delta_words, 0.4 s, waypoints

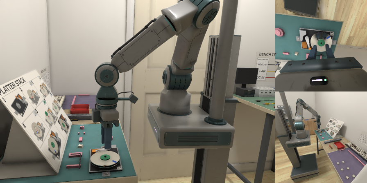R -89 314 636, 0 100 0, 39 0 -92, 30. Base. Camera 391, 1 22 98, 100 -4 0

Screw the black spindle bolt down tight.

R right 35 up 75 away 44 ccw 39 open 21 B500500500
